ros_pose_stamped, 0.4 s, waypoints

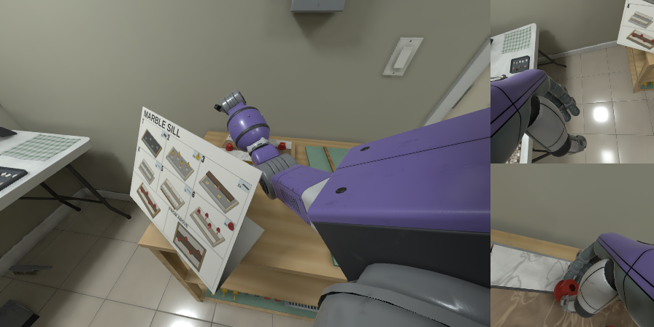R 562 -548 49, 0 0 -100, 6 -100 0, 18, tips 14 30 124, 23 63 124, 6 63 125, -10 42 56. L 558 293 435, -37 20 -91, -79 44 42, 30, tips 15 -24 125, 23 -69 125, 6 -69 125, -10 -40 66. Base. Head -49 41. Camera 154 -63 459, 50 -56 -66, -75 -66 0
right_pose: {position: {x: 0.5624, y: -0.5483, z: 0.0495}, orientation: {x: 1.000, y: 0.028, z: -0.001, w: 0.001}}
right_gripper: {position: 0.0176}
right_thumb: {thumb_x: 0.0142, thumb_y: 0.0304, thumb_z: 0.1239}
right_index: {index_x: 0.0235, index_y: 0.0628, index_z: 0.1245}
right_middle: {middle_x: 0.0063, middle_y: 0.0632, middle_z: 0.1247}
right_ring: {ring_x: -0.0102, ring_y: 0.0424, ring_z: 0.0561}
left_pose: {position: {x: 0.5579, y: 0.2927, z: 0.4347}, orientation: {x: 0.495, y: -0.842, z: -0.185, w: 0.109}}
left_gripper: {position: 0.0298}
left_thumb: {thumb_x: 0.0152, thumb_y: -0.0244, thumb_z: 0.1246}
left_index: {index_x: 0.0234, index_y: -0.0691, index_z: 0.1249}
left_middle: {middle_x: 0.0059, middle_y: -0.0692, middle_z: 0.1252}
left_ring: {ring_x: -0.0101, ring_y: -0.0402, ring_z: 0.0658}
base: {forward: 0.0000, left: 0.0000, turn_left: 0.000}
head: {pan: -0.847, tilt: 0.721}

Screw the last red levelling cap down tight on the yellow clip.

right_pose: {position: {x: 0.5619, y: -0.5485, z: 0.0523}, orientation: {x: 0.983, y: 0.186, z: 0.002, w: -0.002}}
right_gripper: {position: 0.0217}
right_thumb: {thumb_x: 0.0142, thumb_y: 0.0291, thumb_z: 0.1240}
right_index: {index_x: 0.0238, index_y: 0.0649, index_z: 0.1249}
right_middle: {middle_x: 0.0063, middle_y: 0.0659, middle_z: 0.1250}
right_ring: {ring_x: -0.0102, ring_y: 0.0422, ring_z: 0.0573}
left_pose: {position: {x: 0.5578, y: 0.2921, z: 0.4348}, orientation: {x: 0.495, y: -0.842, z: -0.185, w: 0.109}}
left_gripper: {position: 0.0297}
left_thumb: {thumb_x: 0.0154, thumb_y: -0.0241, thumb_z: 0.1247}
left_middle: {middle_x: 0.0059, middle_y: -0.0694, middle_z: 0.1258}
left_ring: {ring_x: -0.0101, ring_y: -0.0402, ring_z: 0.0659}
base: {forward: 0.0001, left: -0.0001, turn_left: 0.000}
head: {pan: -0.845, tilt: 0.721}
